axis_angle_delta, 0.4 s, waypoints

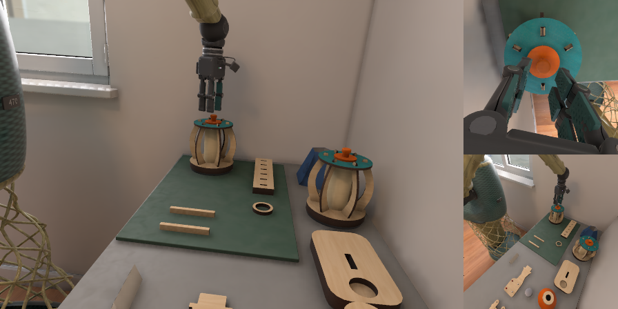R 652 246 225, -1 0 -100, -52 -85 0, 36. Camera 624 -708 389, 11 94 -32, 99 -9 7

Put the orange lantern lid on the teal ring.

position: -1.6 -1.4 6.6; rotation: -0.51 -0.41 -0.75 0.4; gripper: 6.4
